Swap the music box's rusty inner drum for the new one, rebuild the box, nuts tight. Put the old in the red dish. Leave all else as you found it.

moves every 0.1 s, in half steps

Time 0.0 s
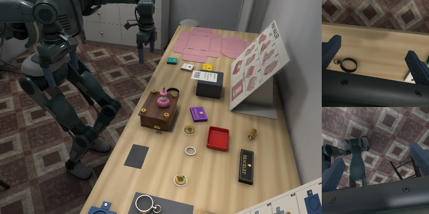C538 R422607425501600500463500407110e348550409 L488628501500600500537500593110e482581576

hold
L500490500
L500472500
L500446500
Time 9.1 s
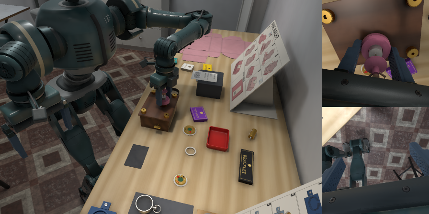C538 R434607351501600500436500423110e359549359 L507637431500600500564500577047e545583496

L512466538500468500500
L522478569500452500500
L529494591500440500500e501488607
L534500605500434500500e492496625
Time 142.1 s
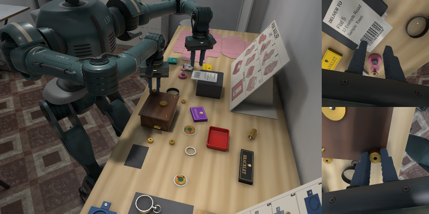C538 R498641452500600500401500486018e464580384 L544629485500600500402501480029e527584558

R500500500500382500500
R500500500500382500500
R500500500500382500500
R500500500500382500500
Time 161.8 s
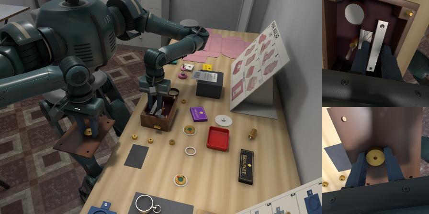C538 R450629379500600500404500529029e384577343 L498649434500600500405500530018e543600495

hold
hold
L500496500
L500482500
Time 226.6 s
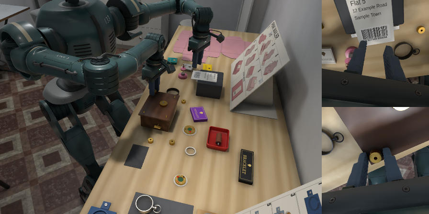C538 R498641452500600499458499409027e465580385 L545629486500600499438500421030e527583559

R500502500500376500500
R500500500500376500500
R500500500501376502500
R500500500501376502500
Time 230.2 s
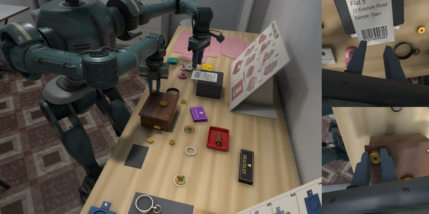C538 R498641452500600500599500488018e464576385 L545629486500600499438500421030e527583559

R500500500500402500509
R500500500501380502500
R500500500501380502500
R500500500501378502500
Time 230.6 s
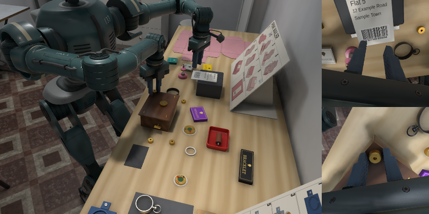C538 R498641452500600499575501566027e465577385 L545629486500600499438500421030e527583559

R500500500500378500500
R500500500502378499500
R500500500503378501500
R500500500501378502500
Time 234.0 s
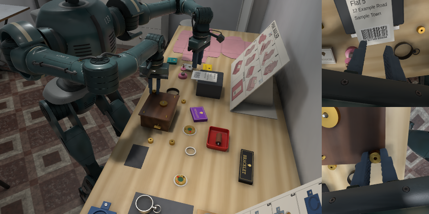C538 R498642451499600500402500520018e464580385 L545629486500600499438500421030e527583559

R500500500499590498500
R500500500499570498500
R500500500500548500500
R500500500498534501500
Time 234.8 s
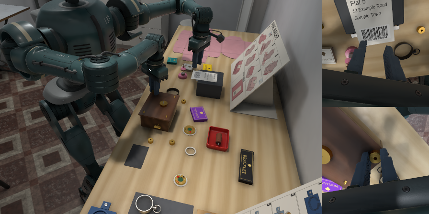C538 R498642451500600500439500579018e464579385 L545629486500600499438500421030e527583559

R500500500499580498500
R500500500499592498500
R500500500500596500500
R500500500498596501500
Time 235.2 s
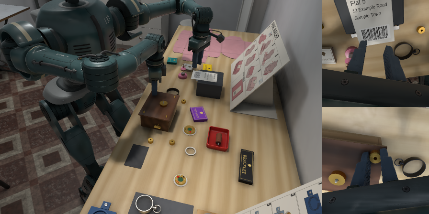C538 R498642451500600500500500600018e464579385 L545629486500600499438500421030e527583559

R500500500498596501500
R500500500497596499500
R500500500500466500500
hold
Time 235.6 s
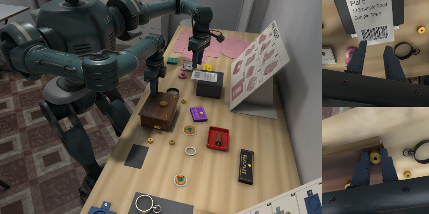C538 R498642451500600499521501598018e464578385 L545629486500600499438500421030e527583559

hold
hold
hold
R500500500502528499500
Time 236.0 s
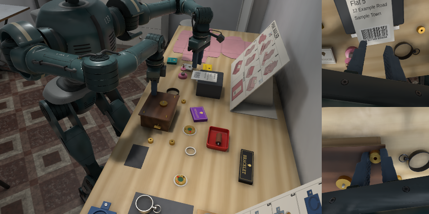C538 R498642451500600500512500599018e464578385 L545629486500600499438500421030e527583559

R500500500502552499500
R500500500500544500500
hold
R500500500500506500500
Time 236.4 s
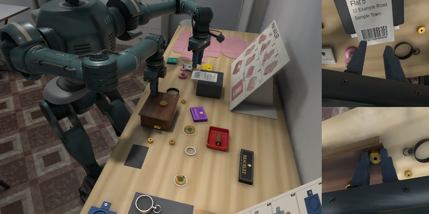C538 R498642451500600500535500594018e464578385 L545629486500600499438500421030e527583559

hold
hold
R500500500500502500510
hold
hold
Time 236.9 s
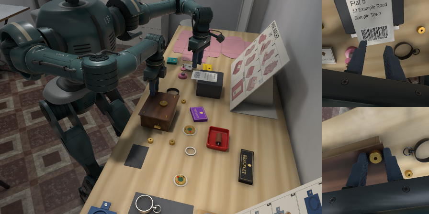C538 R498642451500600500536500593028e464578385 L545629486500600499438500421030e527583559

hold
R500492500
R500480500
R499464492500490500500
R500452479500472500503
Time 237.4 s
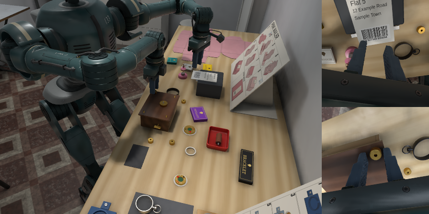C538 R498638451500600500533500594028e464576384 L545629486500600499438500421030e527583559

R500458454500450500500
R496476423500432500500
R495492401500422500500
R495500392502420499500
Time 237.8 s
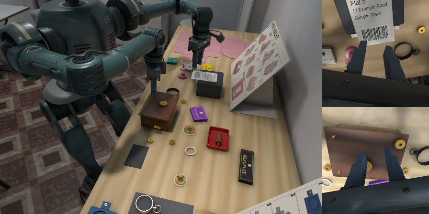C538 R498632440500600500497500600031e457574373 L545629486500600499438500421030e527583559

R497502392500420500500
R495502392500420500500
R495502394500418500500
R495504394500418500500
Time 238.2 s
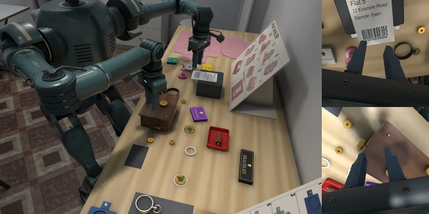C538 R496632414500600501437499578031e444577359 L545629486500600499438500421030e527583559

R497520406500418500500
R497546432500418500500
R498572461500418500500
R501584485499420498500
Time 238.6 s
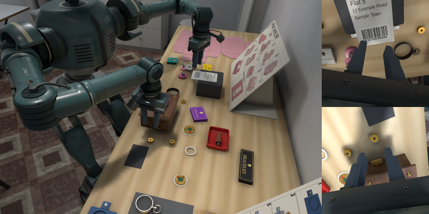C538 R496641399500600501405500530031e436583353 L545629486500600499438500421030e527583559

R501576496497426499500
R501554502500438500500
R501530502500458500500
hold
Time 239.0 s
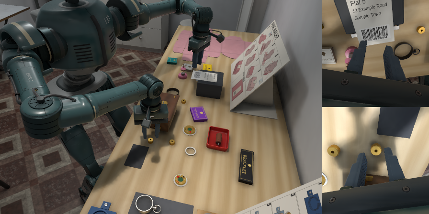C538 R496653399500600501401500487031e436589354 L545629486500600499438500421030e527583559

hold
R500498500500500500500
hold
hold
R500512500
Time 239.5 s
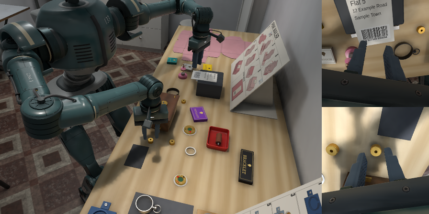C538 R496653399500600500401500485031e436589354 L545629486500600499438500421030e527583559

R500524500
R500528500
R500522500
R500514500
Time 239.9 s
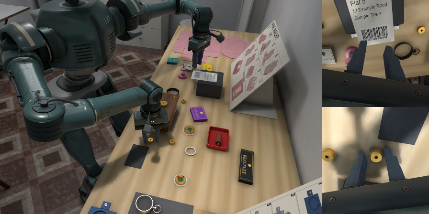C538 R496658398500600500401500485031e436591354 L545629486500600499438500421030e527583559

R500504500500500500469
R500500500
hold
hold
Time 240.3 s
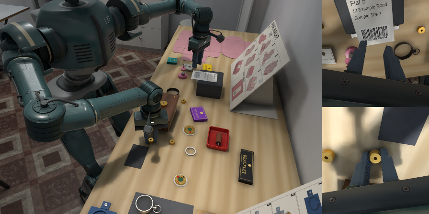C538 R496659398500600500401500485019e436591354 L545629486500600499438500421030e527583559

R500498500
R500490500
R500478500500496500500
R500460500500478500500
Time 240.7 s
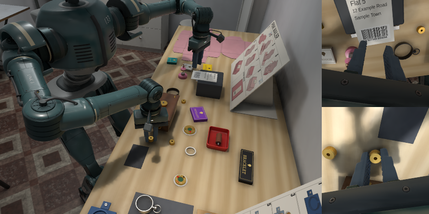C538 R496656399500600500402500482018e436590354 L545629486500600499438500421030e527583559

R500444500500454500500
R500428500500432500500
R498422501500416500500e497452497 Le502500499
R499424509500408500500
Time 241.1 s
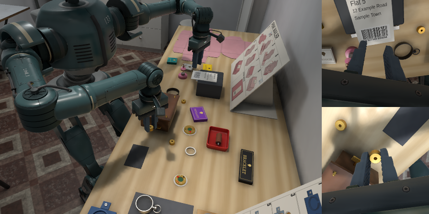C538 R496641399500600500423500436018e436583353 L545629486500600500438500421030e527583559

R496434520500406500500
R490454541500406500500
R485474559500406500500
R482490573500406500500
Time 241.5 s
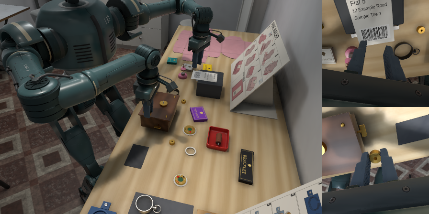C538 R494632406500600500472500404018e438578355 L544629486500600499438500421030e527583559

R482498575500408500500
R485504566500408500500
R489508552501410502500
R493514530503422501500
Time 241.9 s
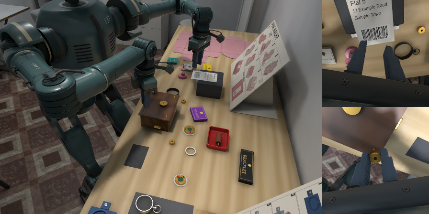C538 R491633421500600500544500410018e445579360 L545629486500600499438500421030e527583559

R496516514502438499500e506506504
R499510503502464499500
hold
hold
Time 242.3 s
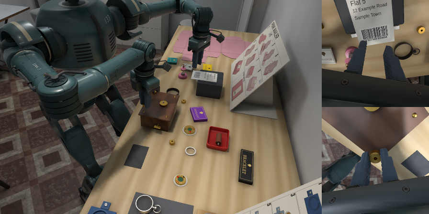C538 R490635422500600501562501422018e446580361 L545629486500600500438500421030e527583559

hold
hold
R497504499
R497508497
R494510496
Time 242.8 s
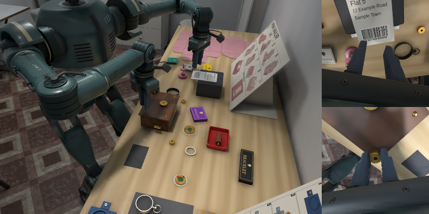C538 R490636421500600501562501422018e445580360 L545629486500600499438500421030e527583559

R494510496
R495510497
R495510497
R497510499
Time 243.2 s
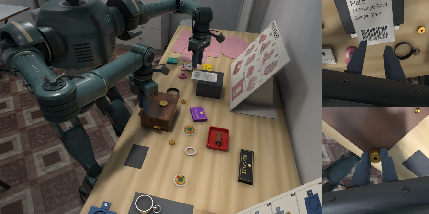C538 R489638421500600501562501422018e444581360 L545629486500600499438500421030e527583559

R499510498
R500510500
R500510500
R500510500
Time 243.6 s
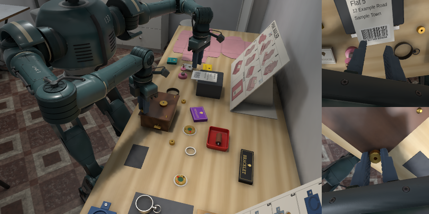C538 R489640421500600501562501422018e444582359 L545629486500600499438500421030e527583559

R500510500
hold
R500504500
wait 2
R500502500498548501500
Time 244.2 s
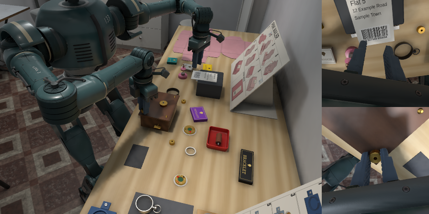C538 R489641421500600501560501420018e444583359 L544629486500600499438500421030e527583559

R500502500498598501500
R500500500500622500500
R500500500500622500500
R500500500500622500500
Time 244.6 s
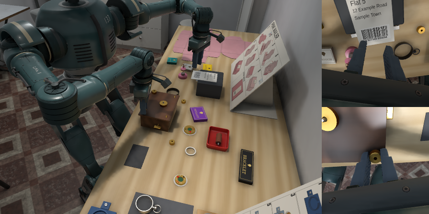C538 R489641421500600500480500402018e444583360 L545629486500600500438500421030e527583559

R500500500500622500500
R500500500500622500500e499498498
R500500500500622500500
R500500500500622500500
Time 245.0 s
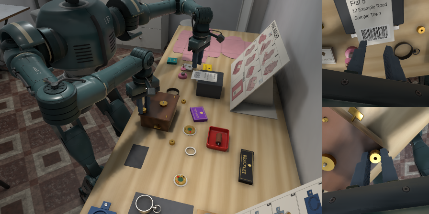C538 R489641421500600501418501443018e444583359 L544629486500600499438500421030e527584559

R500500500500624500500
R500500500500624500500
R500500500501622502500
R501500502501622502500
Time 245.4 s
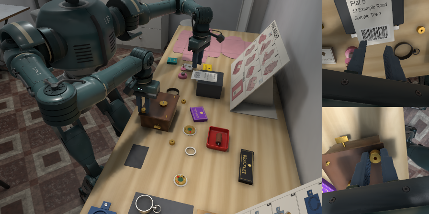C538 R489641421500600501407500538018e444584359 L545629486500600499438500421030e527583559

R501500502499622503500e502494499
R500500500498622501500
R500500500500622500500
R500500500500624500500
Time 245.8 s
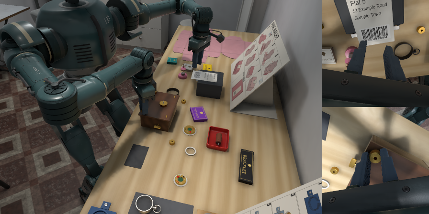C538 R489641421500600501470499595018e444583360 L545629486500600499438500421030e527583559

R500500500500624500500
R500500500500622500500
R500500500500622500500
R500500500500622500500
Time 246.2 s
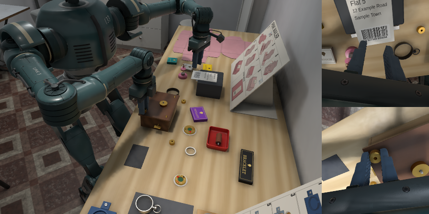C538 R489641421500600501554499584018e444584359 L545629486500600499438500421030e527583559

R500500500498622501500
R500500500501622502500
R500500500501624502500
R500500500500624500500
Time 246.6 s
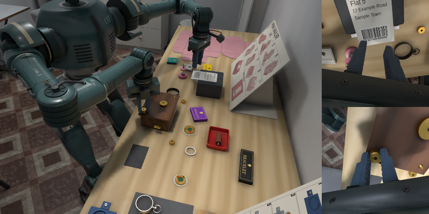C538 R489641421500600501597500523018e444585359 L545629486500600499438500421030e527583559

R500500500498614501500
R500500500498574501500e503492501
R500500500500530500500
hold
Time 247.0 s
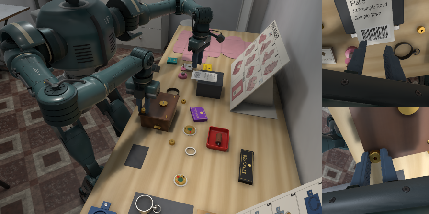C538 R489641421500600500595500468018e444584360 L545629486500600499438500421030e527584559

hold
R500500500500450500510
R500500500500402500509
R500500500500378500500
